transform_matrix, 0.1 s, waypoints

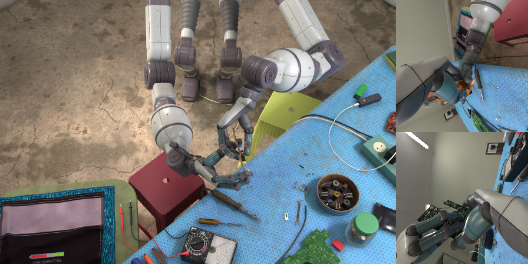R 989 133 151, -22 81 54, 98 21 8, 99, tips 21 -4 153, 30 120 155, 6 111 155. L 968 134 163, 70 33 -64, -23 94 24, 10, tips 21 -43 153, 30 -74 154, 6 -74 154. Camera 1746 44 1397, -56 -3 -83, -6 100 0
right matrix: 0.050 0.975 -0.215 0.989 -0.542 0.208 0.815 0.133 0.839 0.076 0.539 0.151; gripper: 0.099; thumb: 0.021 -0.004 0.153; index: 0.030 0.120 0.155; middle: 0.006 0.111 0.155
left matrix: -0.679 -0.227 0.699 0.968 0.022 0.944 0.328 0.134 -0.734 0.238 -0.636 0.163; gripper: 0.010; thumb: 0.021 -0.043 0.153; index: 0.030 -0.074 0.154; middle: 0.006 -0.074 0.154

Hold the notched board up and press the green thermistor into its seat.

right matrix: 0.047 0.974 -0.224 0.989 -0.537 0.213 0.816 0.133 0.842 0.082 0.532 0.151; gripper: 0.084; thumb: 0.023 0.027 0.154; index: 0.029 0.094 0.157; middle: 0.006 0.106 0.155
left matrix: -0.679 -0.228 0.698 0.968 0.018 0.945 0.326 0.134 -0.734 0.234 -0.638 0.164; gripper: 0.000; thumb: 0.022 -0.048 0.151; index: 0.030 -0.069 0.153; middle: 0.006 -0.072 0.154
